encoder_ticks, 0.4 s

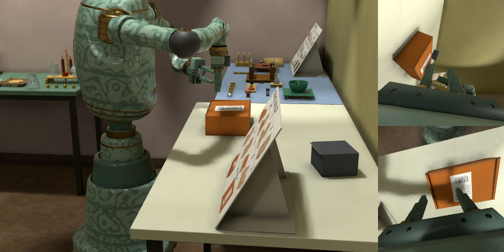R joints 90 32 -86 113 121 -113 115, 424 -105 182, 0 0 -100, -4 100 0, 70. L joints 13 76 -61 138 -67 -35 44, 367 175 160, 77 -62 -14, 18 0 98, 33. Torso joints 317. Base. Camera 621 -1996 610, -16 94 -29, 99 16 -2
3077,2417,1067,3332,3425,767,3352,70,2195,2910,1350,3613,1288,1646,2553,33,317,0,0,2048

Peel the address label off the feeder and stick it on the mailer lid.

done
